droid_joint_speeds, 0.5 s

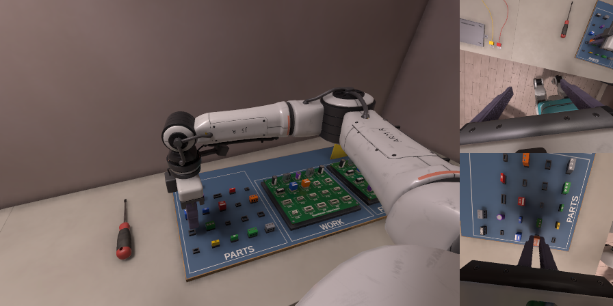R joints 87 49 -94 100 -94 84 -14, 474 -242 64, 1 -1 -100, -91 41 -2, 15. L joints 150 30 -111 98 141 -98 61, 350 130 396, 0 0 -100, 0 -100 0, 128. Torso joints 360. Base. Head -42 34. Camera 135 -59 527, 61 -56 -57, -68 -74 0

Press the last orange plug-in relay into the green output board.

[0.06, 0.53, 0.07, 0.18, 0.06, 0.10, -0.35, 1.00, 0.00, 0.00, 0.00, 0.00, 0.00, 0.00, 0.00, 0.00, 0.000, 0.000, 0.000, 0.000, 0.00, 0.00]
